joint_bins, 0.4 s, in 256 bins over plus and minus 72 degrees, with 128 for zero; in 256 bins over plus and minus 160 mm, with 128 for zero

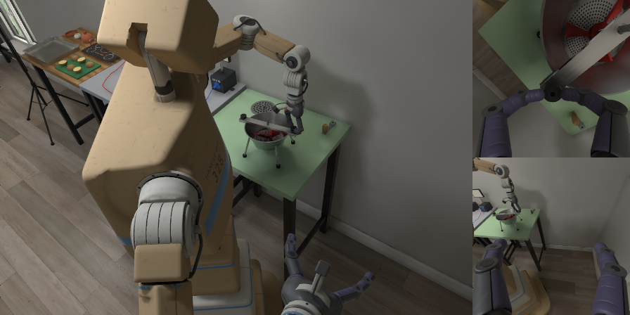R joints -4 57 54 133 -84 34 173, 301 -301 465, 44 80 -41, 84 -53 -12, 126, tips 0 -74 146, 0 74 147. L joints 78 59 -98 95 -71 -8 52, 350 419 153, 0 0 -100, -31 95 0, 20, tips 0 20 129, 0 -16 130. Torso joints 693. Base. Camera 185 -606 1046, -5 71 -70, 99 -3 -10

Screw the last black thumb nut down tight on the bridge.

128 128 128 128 128 128 128 255 128 128 128 128 128 128 134 127 118 129 133 130 47 10 128 127 128 128 129 128 129 128 128 128
